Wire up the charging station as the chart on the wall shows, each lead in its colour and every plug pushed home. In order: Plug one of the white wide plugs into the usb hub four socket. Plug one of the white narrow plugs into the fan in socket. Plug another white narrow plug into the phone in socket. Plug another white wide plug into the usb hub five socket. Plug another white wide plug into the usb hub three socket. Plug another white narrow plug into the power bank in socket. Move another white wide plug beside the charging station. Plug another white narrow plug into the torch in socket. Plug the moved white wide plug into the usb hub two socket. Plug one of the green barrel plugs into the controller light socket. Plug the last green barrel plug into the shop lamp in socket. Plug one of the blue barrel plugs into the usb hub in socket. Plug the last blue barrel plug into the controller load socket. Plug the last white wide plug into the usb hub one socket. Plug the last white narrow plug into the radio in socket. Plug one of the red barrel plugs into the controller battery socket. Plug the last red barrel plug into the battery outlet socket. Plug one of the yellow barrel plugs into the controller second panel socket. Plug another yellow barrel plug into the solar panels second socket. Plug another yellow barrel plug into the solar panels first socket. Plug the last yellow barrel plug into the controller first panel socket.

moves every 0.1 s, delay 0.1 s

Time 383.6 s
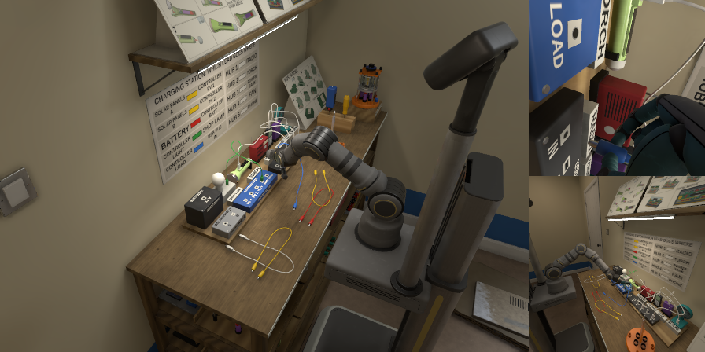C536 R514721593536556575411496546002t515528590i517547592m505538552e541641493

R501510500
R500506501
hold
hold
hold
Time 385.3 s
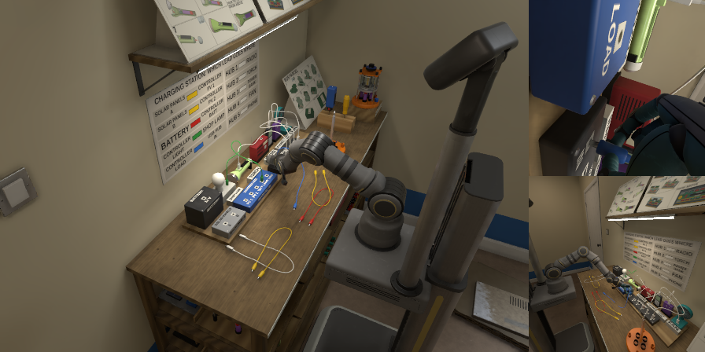C536 R514726595536553577411494546002t515528590i517547592m505538552e539646495

Rt502517490i502484488
R501502500t503519489i503482487
Rt504521487i504481485
Rt504523485i505479483
Rt504524484i505478482
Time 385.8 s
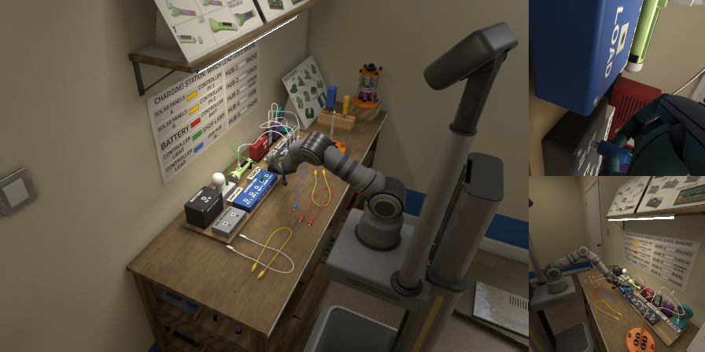C536 R514727594536553577411494546001t514529590i516546592m505538552e539647495

hold
R500502500
R500504500
R501505499
R501506499
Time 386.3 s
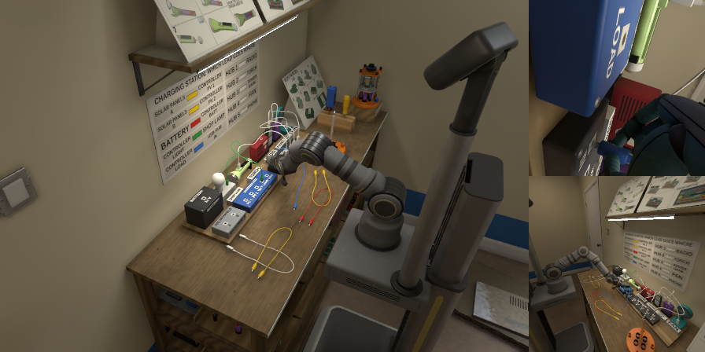C536 R514727594536553577411494546001t514529590i516547592m505538552e539647495

R501506499
R501507499
R501506499499500499500
hold
hold
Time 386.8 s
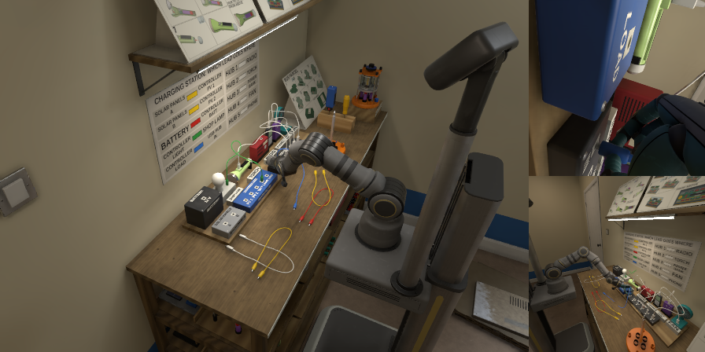C536 R514728594536553577411493546000t513529590i515547592m505538552e539647495

hold
R502507500
R502508500
R503509500
R503510499
hold
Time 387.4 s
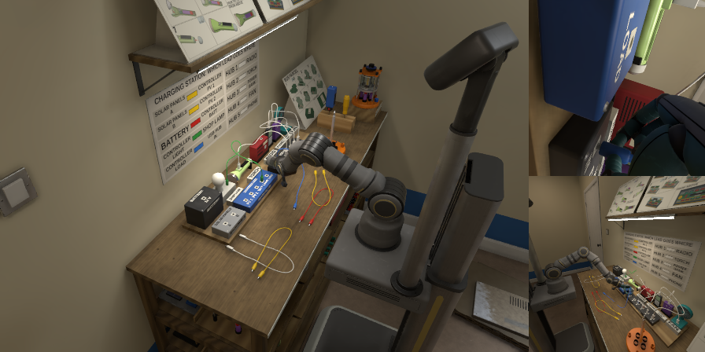C536 R514728594536553577411493546000t512530590i515547592m505538552e539648495

hold
hold
R502504500
R501501500
R501500500
R501498500
